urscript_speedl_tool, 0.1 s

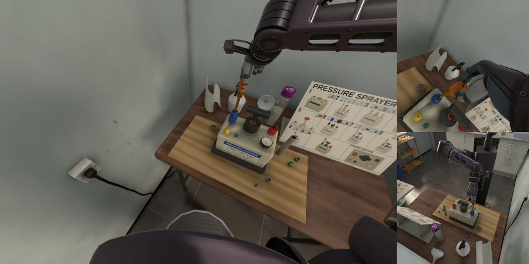R 147 257 393, -2 100 1, 25 -1 97, 20, tips 12 21 104, 19 54 105, 6 53 105, -8 36 47, -18 35 42. Base. Camera 606, 0 80 60, 100 0 0

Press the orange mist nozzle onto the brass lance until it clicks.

speedl(in_tool([-0.002, 0.004, 0.022, 0.00, 0.00, 0.00]), a=5)
rq_move(238)
set_thumb([0.000, 0.000, 0.000])
set_index([0.000, 0.000, 0.000])
set_middle([0.000, 0.000, 0.000])
set_ring([0.000, 0.000, 0.000])
set_little([0.000, 0.000, 0.000])
set_base([0.000, 0.000, 0.00])
